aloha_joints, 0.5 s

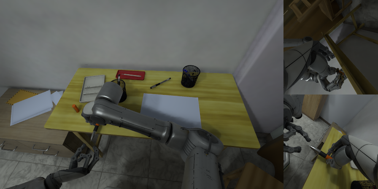R joints 44 24 -60 116 55 -70 -4, 470 90 38, 0 0 -100, 2 100 0, 9, tips 16 36 133, 25 61 135, 5 61 135, -10 71 131. L joints -9 48 -58 116 -114 -25 39, 357 95 9, 100 -7 0, 7 99 10, 34, tips 14 -26 134, 25 -76 135, 7 -76 135, -11 -43 71. Torso joints 651. Base. Camera 199 -199 627, 61 14 -78, 16 -99 -6
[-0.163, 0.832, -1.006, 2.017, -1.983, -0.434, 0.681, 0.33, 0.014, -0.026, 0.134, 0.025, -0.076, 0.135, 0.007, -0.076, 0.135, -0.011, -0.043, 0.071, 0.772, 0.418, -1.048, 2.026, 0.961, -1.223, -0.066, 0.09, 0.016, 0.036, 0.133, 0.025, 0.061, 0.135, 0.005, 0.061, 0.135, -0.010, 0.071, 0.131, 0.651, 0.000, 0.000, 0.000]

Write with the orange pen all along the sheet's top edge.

[-0.311, 0.771, -0.810, 2.191, -1.720, -0.229, 0.412, 0.33, 0.014, -0.026, 0.134, 0.025, -0.076, 0.135, 0.007, -0.076, 0.135, -0.011, -0.043, 0.071, 0.827, 0.497, -1.007, 2.130, 0.982, -1.272, -0.082, 0.00, 0.024, 0.075, 0.114, 0.021, 0.039, 0.124, 0.006, 0.048, 0.129, -0.010, 0.070, 0.131, 0.652, 0.000, 0.000, 0.000]
